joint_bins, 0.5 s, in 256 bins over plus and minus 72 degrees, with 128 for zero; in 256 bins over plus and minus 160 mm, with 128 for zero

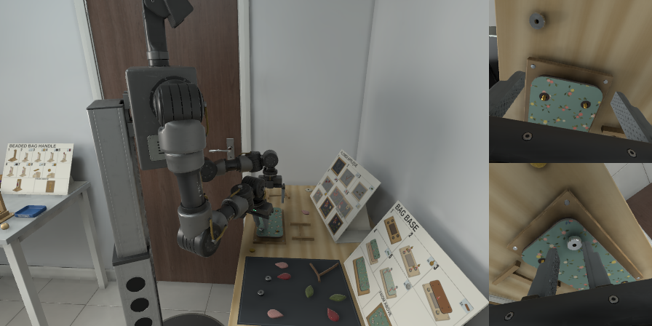R joints 0 1 -39 103 1 -85 1, 384 -17 66, 24 18 -95, -61 80 -1, 30. L joints 16 -7 1 83 -21 -101 -93, 503 171 66, -3 -6 -100, 91 -42 0, 110. Torso joints 924. Base. Camera -8 -965 714, 30 89 -34, 94 -33 -2

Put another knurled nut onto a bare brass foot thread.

112 141 141 150 136 124 134 76 128 128 128 128 128 128 128 255 128 128 128 128
